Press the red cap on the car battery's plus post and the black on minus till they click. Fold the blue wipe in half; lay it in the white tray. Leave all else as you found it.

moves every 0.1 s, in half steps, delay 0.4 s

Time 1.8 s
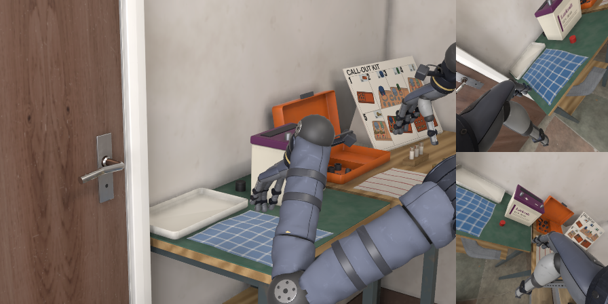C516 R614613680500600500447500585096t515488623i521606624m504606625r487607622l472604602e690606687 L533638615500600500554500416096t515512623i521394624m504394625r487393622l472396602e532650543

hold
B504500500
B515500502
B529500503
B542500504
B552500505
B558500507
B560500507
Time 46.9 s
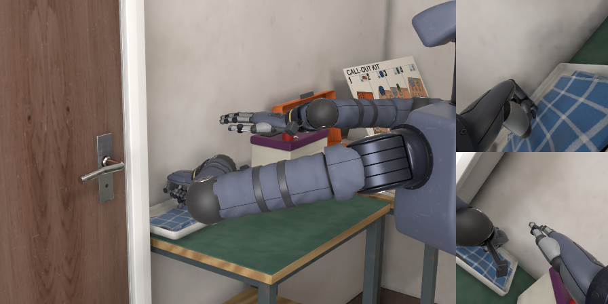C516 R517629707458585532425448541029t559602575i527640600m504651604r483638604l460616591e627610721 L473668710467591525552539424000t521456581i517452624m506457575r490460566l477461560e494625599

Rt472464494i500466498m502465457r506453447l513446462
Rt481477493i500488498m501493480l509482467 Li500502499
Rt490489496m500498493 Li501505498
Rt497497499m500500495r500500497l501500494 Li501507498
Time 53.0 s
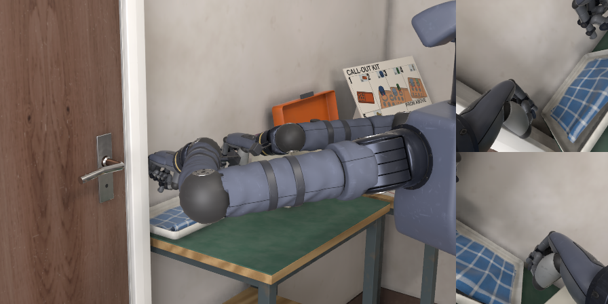C516 R503644718457584533433446552000t521544580i518548625m506544574r490540566l477539560e616618713 L466643673462588529543545422000t521456580i517452624m506457575r490460566l477461560e494610561

R509490495499500499500
L500498500
hold
hold
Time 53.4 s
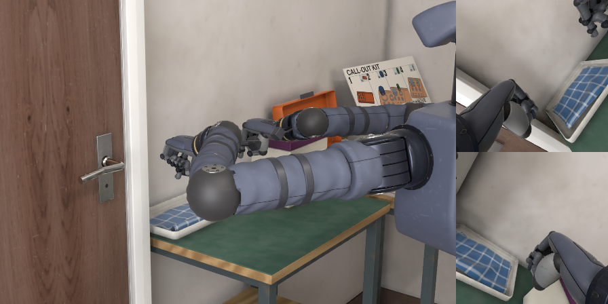C516 R513633710457584532433446551000t521544580i518548625m506544574r490540566l477539560e623613719 L476633664462588529543545422000t521456580i517453624m506457575r490460566l477461560e497605551

Lt500500502i499496501
Lt499502518i499482504m500499511
Lt497519538i500465504m499486534l501500500
Lt495542540i504454500m499463546
Lt495552523i506465498m501443536
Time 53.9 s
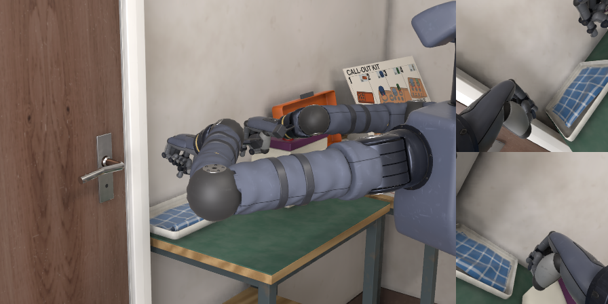C516 R514633709458585532433447552000t521544580i518548625m506544574r490540566l477539560e623612719 L476632664462588529544545422000t521456580i517453624m506457575r490460566l477461560e498605550

Lt497536505i506477495m502457515
Lt499517497m501474501
Lt500506498m500489499
hold
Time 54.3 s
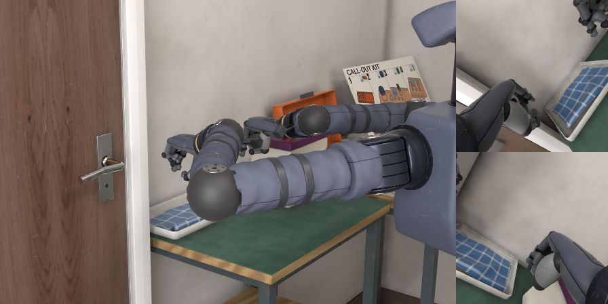C516 R514633709458585532433447552000t521544580i518548625m506544574r490540566l477539560e623612719 L476632664462588529544544422028t518474618i517418629m505443610r490460566l478461560e498605550

hold
hold
hold
hold
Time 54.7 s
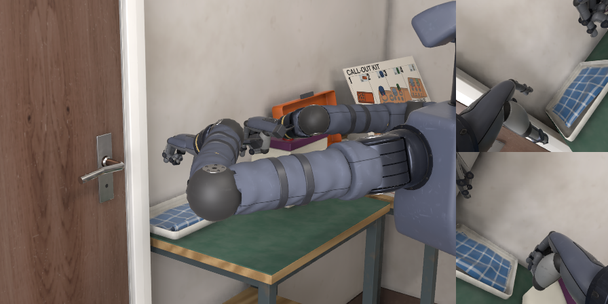C516 R514633709458585532433447552000t521544580i518548625m506544574r490540566l477539560e623612719 L476632664462588529544544422096t515510623i523399626m506396625r490460566l478461560e498605550

hold
Ri499501500
Rt499500510i499512503m500500506
Rt497488533i500526505m499505525
Rt495461542i504546501m499529544l501500499
Rt495449530i505539498m501552541
Rt497458510i504526497m503551523
Rt499478499i503517496m500531507
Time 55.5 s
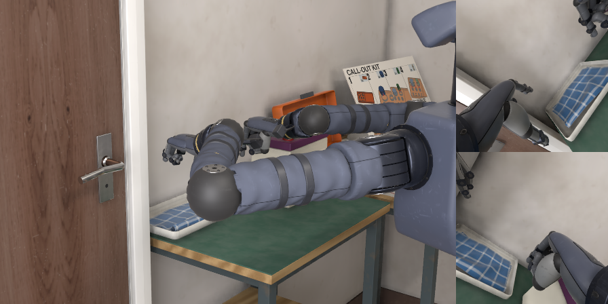C516 R514633709458585532433447552000t521545583i517551625m506543576r490540566l477539560e623612719 L476632664462588529544544422096t515512623i523399626m506394625r490460566l478461560e498605550

Rt500491498i503511497m500516500
Rt500496499
hold
hold
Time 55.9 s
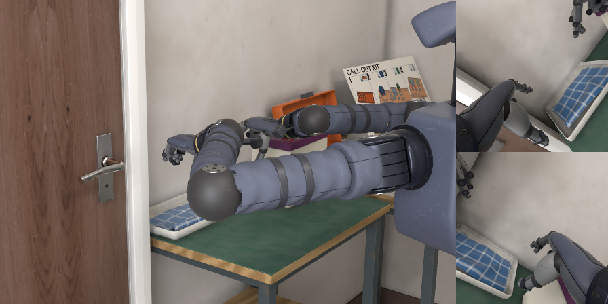C516 R514633709458585532433447552081t515497625i521595627m506590625r490540566l478539559e623612719 L476632664462588529544544422096t515512623i523399626m506394625r490460566l478461560e498605550

hold
hold
hold
hold
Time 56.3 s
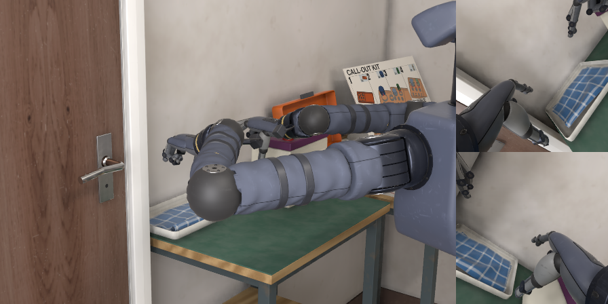C516 R514633709458585532433447552096t515488623i524606624m506606626r490540566l478539559e623612719 L476632664462588529544544422096t515512623i523399626m506394625r490460566l478461560e498605550

hold
hold
hold
hold
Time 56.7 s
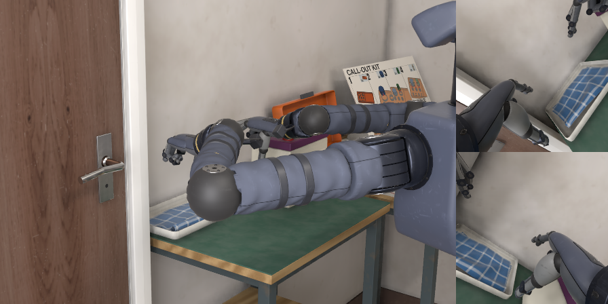C516 R514633709458585532433447552096t515488623i524606624m506606625r490540566l478539559e623612719 L476632664462588529544544422096t515512623i523399626m506394625r490460566l478461560e498605550

hold
hold
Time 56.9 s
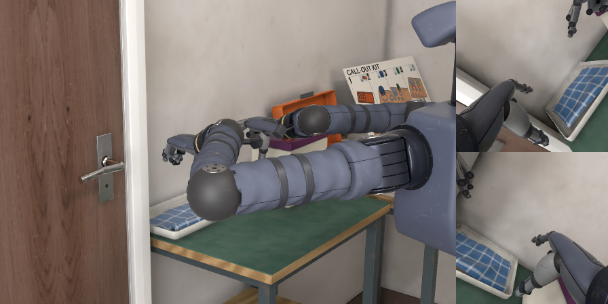C516 R514633709458585532433447552096t515488623i524606624m506606625r490540566l478539559e623612719 L476632664462588529544544422096t515512623i523399626m506394625r490460566l478461560e498605550

hold
hold
hold
hold
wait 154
done
